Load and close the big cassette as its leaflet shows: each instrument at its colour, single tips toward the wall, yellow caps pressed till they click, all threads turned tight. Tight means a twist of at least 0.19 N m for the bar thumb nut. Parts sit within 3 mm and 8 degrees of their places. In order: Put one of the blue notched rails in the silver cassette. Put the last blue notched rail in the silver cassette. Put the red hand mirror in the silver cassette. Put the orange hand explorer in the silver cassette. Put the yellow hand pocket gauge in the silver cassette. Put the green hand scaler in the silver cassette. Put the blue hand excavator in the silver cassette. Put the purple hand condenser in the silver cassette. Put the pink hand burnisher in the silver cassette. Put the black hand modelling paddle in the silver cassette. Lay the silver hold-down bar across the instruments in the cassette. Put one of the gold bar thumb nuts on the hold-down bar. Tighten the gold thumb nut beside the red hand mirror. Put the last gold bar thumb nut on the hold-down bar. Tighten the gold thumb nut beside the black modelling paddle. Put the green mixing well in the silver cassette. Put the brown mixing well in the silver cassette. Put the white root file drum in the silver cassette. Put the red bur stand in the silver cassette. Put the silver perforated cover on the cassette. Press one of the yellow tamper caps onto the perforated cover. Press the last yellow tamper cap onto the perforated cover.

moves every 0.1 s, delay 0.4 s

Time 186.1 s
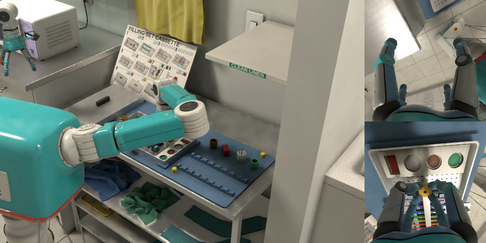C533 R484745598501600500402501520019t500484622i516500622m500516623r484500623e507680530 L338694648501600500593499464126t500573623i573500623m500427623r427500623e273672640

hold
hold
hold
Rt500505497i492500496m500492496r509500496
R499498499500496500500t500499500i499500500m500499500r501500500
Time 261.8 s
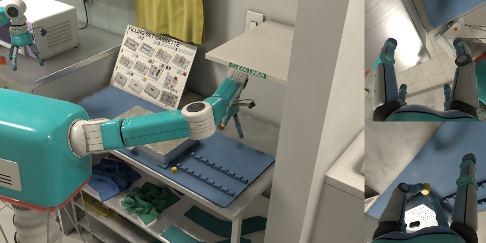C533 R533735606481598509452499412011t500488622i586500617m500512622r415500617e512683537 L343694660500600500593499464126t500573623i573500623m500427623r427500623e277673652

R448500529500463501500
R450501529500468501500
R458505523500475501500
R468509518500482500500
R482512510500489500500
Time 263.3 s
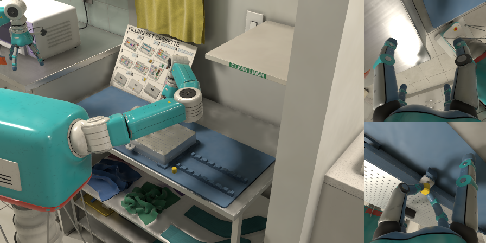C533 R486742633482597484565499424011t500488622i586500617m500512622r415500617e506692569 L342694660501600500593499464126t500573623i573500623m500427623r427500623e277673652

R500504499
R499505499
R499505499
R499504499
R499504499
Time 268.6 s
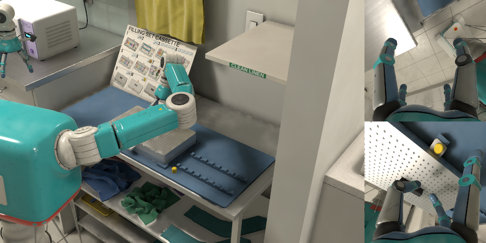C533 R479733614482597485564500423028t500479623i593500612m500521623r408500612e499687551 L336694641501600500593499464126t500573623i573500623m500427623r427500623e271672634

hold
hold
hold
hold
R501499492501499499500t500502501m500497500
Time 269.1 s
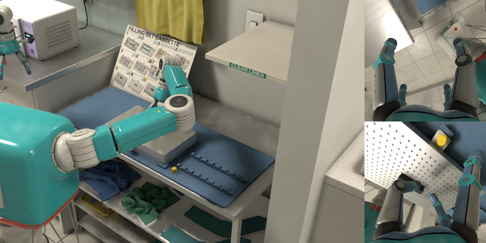C533 R479733613482597485564500423028t500479623i593500612m500521623r408500612e498687549 L335694641501600500593499464126t500573623i573500623m500427623r427500623e270672633

R504500484502497498500t500504499i503500497m500492497r496500497
R506500473503494497500t500502500i504500497m500497500r496500496
R508501464504492495500t500507497i503500497m500490496r497500497
R510502454507488493500t500500501m500502501r498500498
R512502447509485492500i503500497
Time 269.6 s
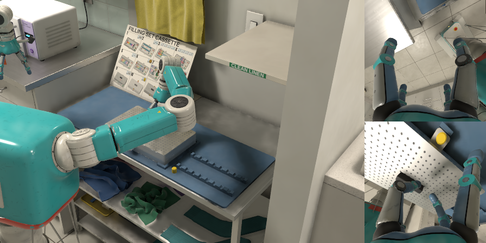C533 R480733611484598486566500425024t500481623i592500612m500518623r407500612e500687546 L336694641501600499593499464126t500573623i573500623m500427623r427500623e270672633

R514502442510483492500
R514503440512482492500i503500497
R513506442512483493500t500499500
R512509446510485494500
R509515459508488496500
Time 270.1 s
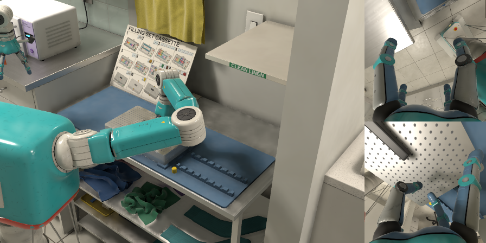C533 R487735586499600498582500443021t500483623i592500612m500517623r404500609e505681516 L336694641501600499593499464126t500573623i573500623m500427623r427500623e270672633

R507519473506492497500
R504519487503496499500
R501514496
R500507500
hold
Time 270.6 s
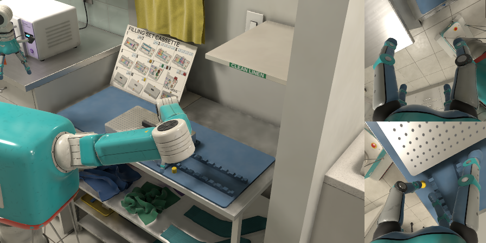C533 R493742561507598517594499466023t500482623i592500612m500518623r404500609e493667483 L335694641501600499593499464126t500573623i573500623m500427623r427500623e270672633

hold
hold
R500504500
R500510500
R500512500
R499511500
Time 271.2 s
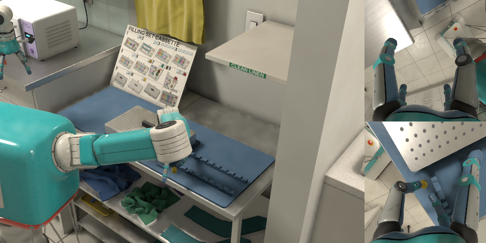C533 R494746561507598518594499467023t500482623i592500612m500518623r404500609e493667483 L336694641501600500593499464126t500573623i573500623m500427623r427500623e270672633

R499508499
R500505499
hold
hold
hold
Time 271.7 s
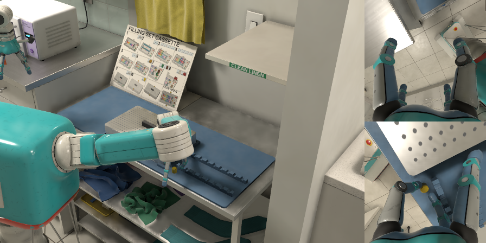C533 R493752561507598518594499467023t500482623i592500612m500518623r404500609e495669485 L336694641501600500593499464126t500573623i573500623m500427623r427500623e270672633

Rt500505500i505500496m500495500
hold
Rt500505500m500495500
Rt500506500m500495500
Rt500508496i500500499m500488494r501500501
Rt500516490i497500502m500477485r505500504
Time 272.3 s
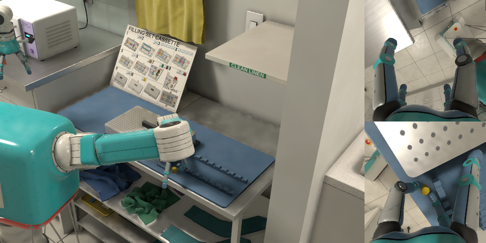C533 R494753561507598518594499467019t500484623i593500611m500516623r404500609e495669486 L336694641501600500593499464126t500573623i573500623m500427623r427500623e270672633

R500500500t500521484i495500504m500469476
Ri495500504m500471478r505500504
R500499499t500521486i496500503m500470478r505500504
R500498499i497500502r505500504
Rr506500504
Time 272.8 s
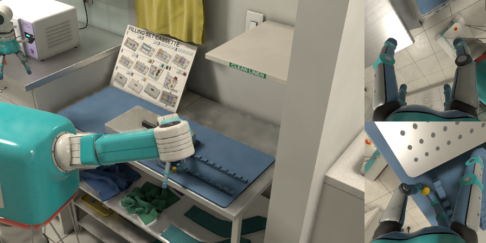C533 R494753561507598518594499467012t500488623i592500612m500513623r407500611e495669486 L336694641501600500593499464126t500573623i573500623m500427623r427500623e270672633

Rr506500504
Ri501500499r506500503
Rr506500503
R499495499r506500503
R499489499r506500503
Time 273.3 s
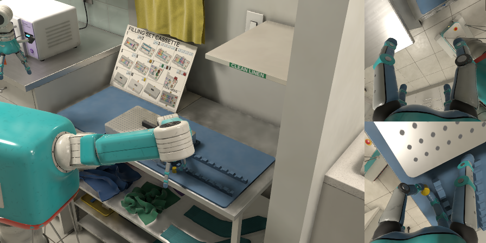C533 R494753561507598518594499467011t500488622i583500619m500513623r414500616e495669486 L336694641501600500593499464126t500573623i573500623m500427623r427500623e270672633

R498481500500502500500
R497472502500504500500e496499493
R490467507501506500500e499502497
R479465513501509499500
R467472520501512499500
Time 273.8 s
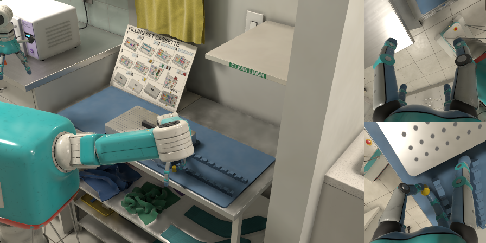C533 R493750561507598518594499466011t500488622i581500620m500513623r423500621e494668484 L336694641501600500593499464126t500573623i573500623m500427623r427500623e270672633

R458484527501514500500
R454493531501515500500
R453497532501516499500
R454499531501515499500e512522579
R457502529501514499500
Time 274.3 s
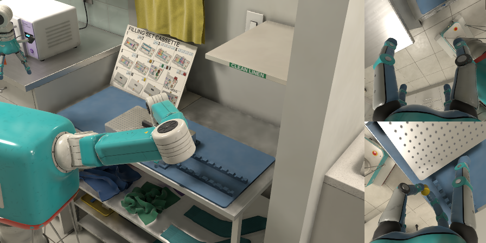C533 R482734568511598518587499451011t500488622i581500620m500513623r425500622e499672493 L335694641501600500593499464126t500573623i573500623m500427623r427500623e270672633

R463507525501511499500
R471513518501508500500
R481514511501506500500
R491513505501504500500
R496509502
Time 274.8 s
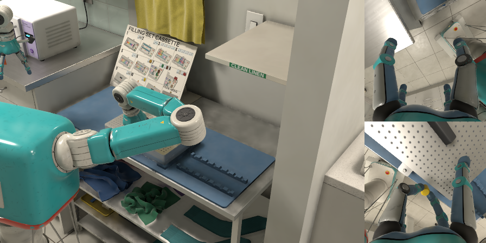C533 R457735585517597516571499429011t500488622i581500620m500513623r425500622e504683533 L335694641501600500593499464126t500573623i573500623m500427623r427500623e270672633

hold
R500500499
hold
hold
hold
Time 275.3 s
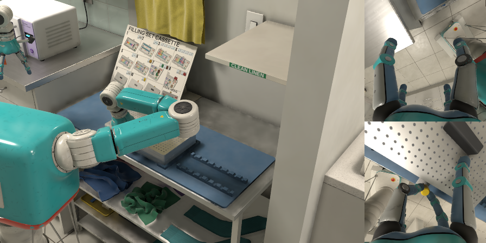C533 R450741590518597516565500424011t500488622i581500620m500513623r425500622e502688542 L336694641501600500593499464126t500573623i573500623m500427623r427500623e270672633

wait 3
R499501499500501499500
R498503499
R499504499
R500504499
R500504499
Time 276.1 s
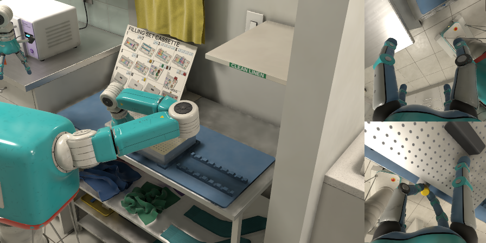C533 R450742590519597516565500424011t500488622i581500620m500513623r425500622e502688542 L336694641501600500593499464126t500573623i573500623m500427623r427500623e270672633

R500504500
R500505500
R500504499
R500504499
R500505499
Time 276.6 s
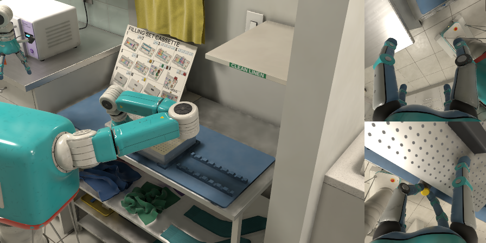C533 R450745590519597516564500424011t500488622i581500620m500513623r425500622e502690543 L335694641501600500593499464126t500573623i573500623m500427623r427500623e270672633

R500505499
hold
R500502498
R500499498
R500498498
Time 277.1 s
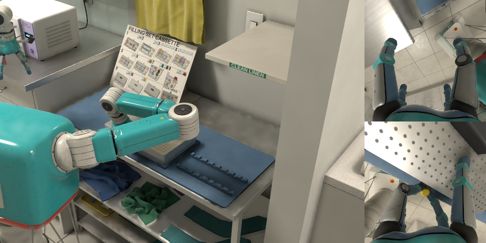C533 R450746590519597516564500423011t500488622i581500620m500513622r425500622e502691543 L335694641501600500593499464126t500573623i573500623m500427623r427500623e270672633

R500496498
hold
R499496499
hold
hold
Rt500516491i503500498m500476484
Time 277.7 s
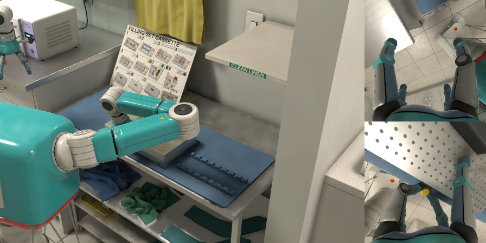C533 R450746590519597516564500424011t500488623i581500620m500512622r425500622e502691543 L336694641500600499593499464126t500573623i573500623m500427623r427500623e270672633

Rt500506498i501500499m500491496
R500497498t500499500i501500500m500501500
Rt500498500m500502500
Rt500498499m500503499
Rt500497499m500504500
Rt500493499i508500495m500507500r490500495
Rt500494500i508500494r488500494
Ri507500495m500505500r486500491
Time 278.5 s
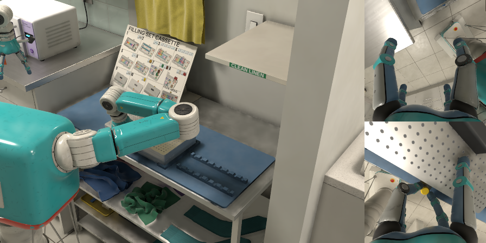C533 R450745590519597516564500424017t500484624i580500620m500515623r425500622e502690543 L336694641501600500593499464126t500573623i573500623m500427623r427500623e270672633

R499499500i509500493r488500491
Rr492500494
Rr494500495
R500498499
Ri502500498
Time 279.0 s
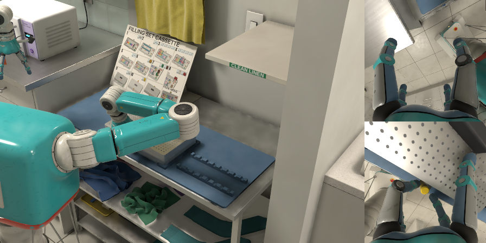C533 R450745590519597516564500424031t500478623i587500616m500522623r412500615e502690543 L336694641501600500593499464126t500573623i573500623m500427623r427500623e270672633

R500499499r497500497
Rr497500497
R500498499i503500497
R500492499i503500497
R499484499
